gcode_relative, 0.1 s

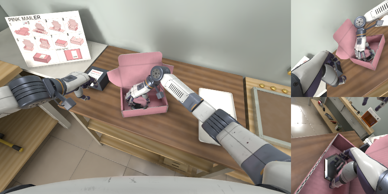R 540 37 18, 0 2 -100, -14 99 2, 93, tips 15 -9 124, 21 100 126, 4 99 126, -13 99 122, -28 104 102. L 475 224 203, 23 -12 -97, -86 44 -26, 28, tips 15 -17 124, 15 -76 126, 6 -44 75, -10 -41 65, -22 -39 60. Base. Head 0 55. Camera 123 0 656, 58 0 -81, 0 -100 0

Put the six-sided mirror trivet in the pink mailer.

T1 G91 G1 X0.0 Y0.0 Z0.0 A0.0 B0.0 C0.0 S79.5
T1 M100 (thumb) 0.0 -9.0 -2.0
T1 M100 (index) 0.0 5.0 -1.0
T1 M100 (middle) 0.1 4.0 -0.9
T1 M100 (ring) -1.0 2.0 0.0
T2 G91 G1 X0.0 Y0.0 Z0.0 A0.0 B0.0 C0.0 S27.9
